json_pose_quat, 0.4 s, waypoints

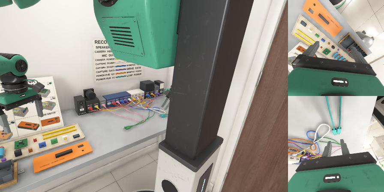R 286 -399 70, 18 47 -87, -93 36 0, 30. L 367 341 212, 0 0 -100, -41 91 0, 110. Base. Camera -291 397 548, 64 -66 -39, -70 -71 5
{"right": {"position": [0.286, -0.399, 0.070], "rotation": [0.213, -0.544, 0.798, 0.148], "gripper": 0.030}, "left": {"position": [0.367, 0.341, 0.212], "rotation": [0.001, -0.208, 0.978, 0.002], "gripper": 0.110}, "base": [0.000, 0.000, 0.000]}

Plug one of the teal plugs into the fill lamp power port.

{"right": {"position": [0.275, -0.426, 0.030], "rotation": [0.218, -0.528, 0.808, 0.143], "gripper": 0.012}, "left": {"position": [0.368, 0.341, 0.212]}}
